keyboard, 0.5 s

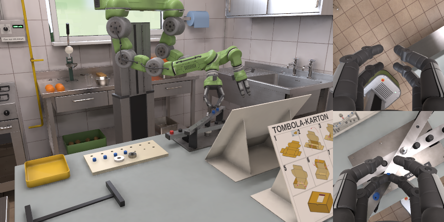R 234 401 1322, 0 87 -50, -100 0 0, 16, tips 18 -16 147, 18 16 146, -18 7 145, -18 -7 145. L 475 416 1615, 34 94 -4, -8 -1 -100, 17, tips 18 16 146, 18 -17 147, -18 -16 147, -18 17 147. Base. Camera 554, 0 31 95, 100 1 0

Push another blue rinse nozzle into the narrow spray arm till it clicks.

R> d1 f7 s1 x1 L> x1
